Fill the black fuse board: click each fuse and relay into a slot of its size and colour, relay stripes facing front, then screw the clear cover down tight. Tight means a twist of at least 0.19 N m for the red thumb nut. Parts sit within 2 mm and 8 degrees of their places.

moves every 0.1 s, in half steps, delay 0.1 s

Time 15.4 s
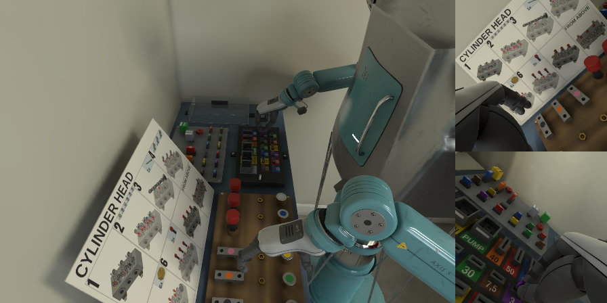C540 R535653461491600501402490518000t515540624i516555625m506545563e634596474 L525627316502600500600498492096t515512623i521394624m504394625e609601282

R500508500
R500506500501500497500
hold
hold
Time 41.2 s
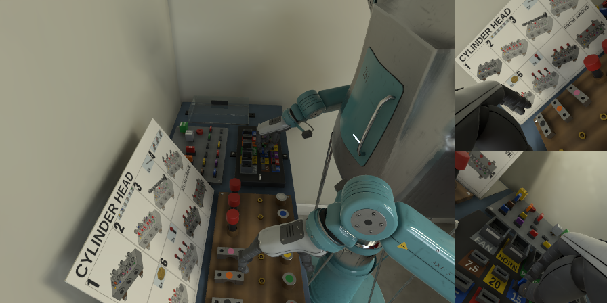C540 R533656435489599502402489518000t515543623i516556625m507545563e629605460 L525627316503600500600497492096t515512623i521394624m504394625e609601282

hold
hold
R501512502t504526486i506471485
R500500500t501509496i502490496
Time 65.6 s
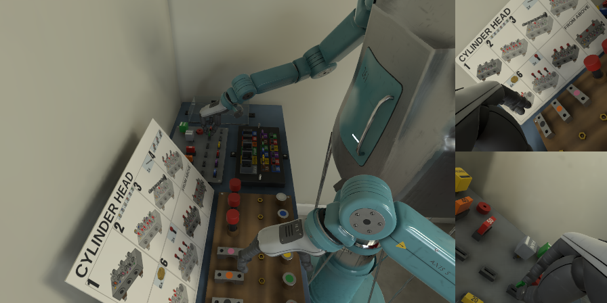C540 R485655461491600502402491518000t515538624i516553626m507545563e581596482 L525627316503600500600497492096t515512623i521394624m504394625e609601282

R527452501
R554456502
R580472501e564480544
R599492500e578478543
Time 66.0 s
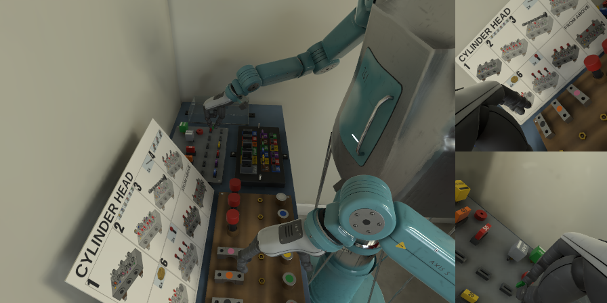C540 R493646461491600502402491518000t515538624i516553626m507545563e589593489 L525627316503600500600497492096t515512623i521394624m504394625e609601282

R609500500500500500500e586474538
R609500500e586468533
R608500501e582460531
R608502501500500500500e578456529
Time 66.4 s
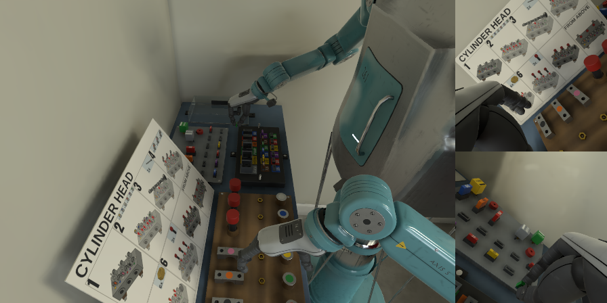C540 R516645461491600502402490518000t515538624i516553626m507545563e608586496 L525627316503600500600497492096t515512623i521394624m504394625e609601282

R609502500e576450526
R604506499e571450519
R582520499e555468506
R556534500
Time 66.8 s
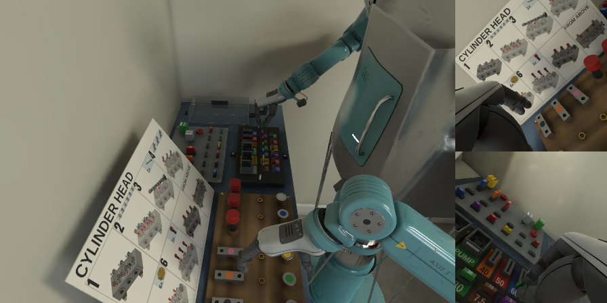C540 R536646461490599502402490518000t515538624i516553626m507545563e620578500 L525627316503600500600497492096t515512623i521394624m504394625e609601282

R527536501
R509528499
R502514499
R500504500
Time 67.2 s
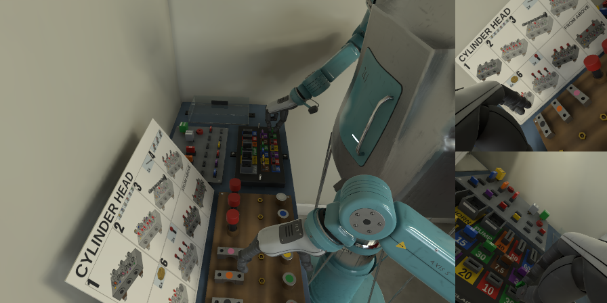C540 R544652461490600502402490518000t515538624i516553626m507545563e626579498 L525627316503600500600497492096t515512623i521394624m504394625e609601282

hold
hold
R498504501t501511496i502489496
R498506501t501514495i502486494
R501508502
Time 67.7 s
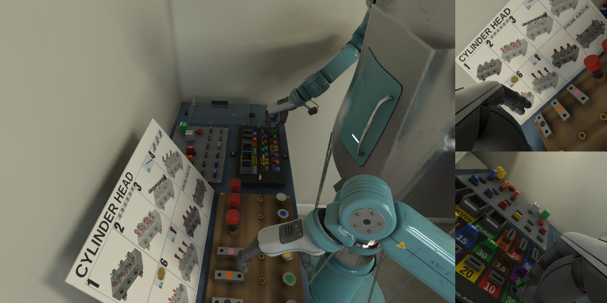C540 R543653461491600502402490518000t515538624i516553626m507545563e625579497 L525627316503600500600497492096t515512623i521394624m504394625e609601282

R501510502t502514495
hold
hold
hold
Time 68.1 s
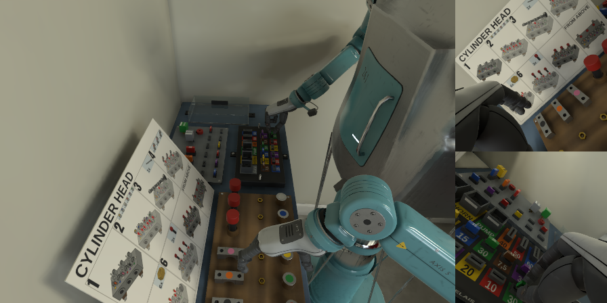C540 R543654461490600502402490518000t515538624i516553625m507545563e626579497 L525627316503600500600497492096t515512623i521394624m504394625e609601282

R503506501t503523490i505477489m500500501
R503510501t505535481i507466479
R503514501t505537479i508464477
R503516501i508463476m500500499
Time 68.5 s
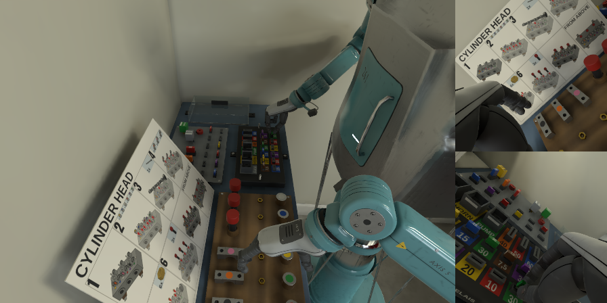C540 R544654461490599502402490518000t515540623i517553625m507545564e626580497 L525627316503600500600497492096t515512623i521394624m504394625e609601282

R504520502499500498500t506536480
R506524501
R507526503
R507528503
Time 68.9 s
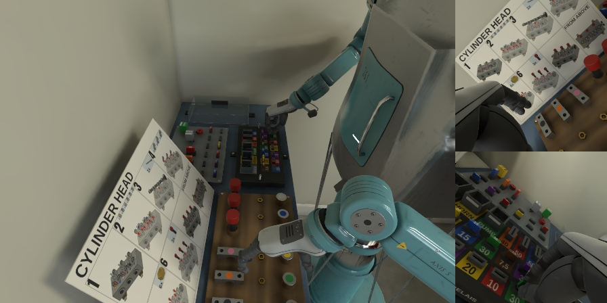C540 R544655461490599501402489518000t514541623i517553625m507545563e626580496 L525627316503600500600497492096t515512623i521394624m504394625e609601282

R507526503
hold
hold
R507526503t507537478i509460473
R508530504
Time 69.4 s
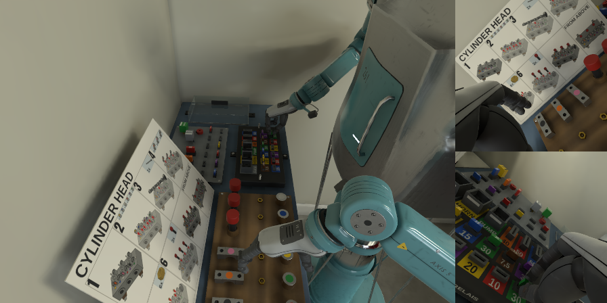C540 R544656461489599501402489518000t514541623i517553625m507545563e627580496 L525627316503600500600497492096t515512623i521394624m504394625e609601282

R508532504
R508536504
hold
hold
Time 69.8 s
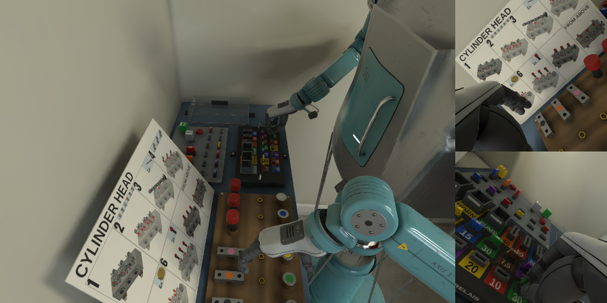C540 R544656461489599501402489518000t513544622i516554626m507545563e627581495 L525627315503600500600497492096t515512623i521394624m504394625e609601282

R504520502
R501508502
R500504500
hold
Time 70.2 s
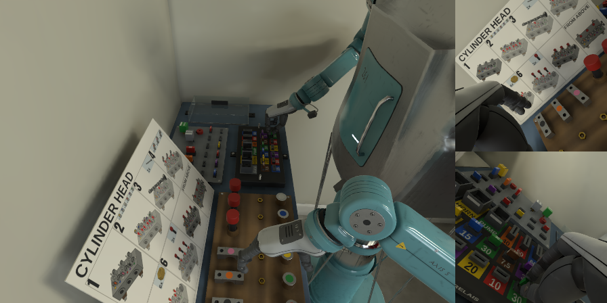C540 R544656461490600501402490518000t513543622i516554626m507545563e626581496 L525627316503600500600497492096t515512623i521394624m504394625e608602282

hold
hold
Rt508533481i509461475
Rt507528486i507467481m500501499
Rt505521491i505473487
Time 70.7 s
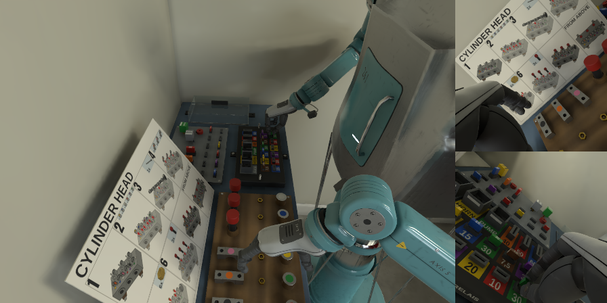C540 R544656461490600501402490518000t513543622i516554626m507545563e626581496 L525627316503600500600497492096t515512623i521394624m504394625e609601281

Rt505516494i504478490
Rt504514495i503482492
Rt504512496i503484493
Rt504510496i502485494
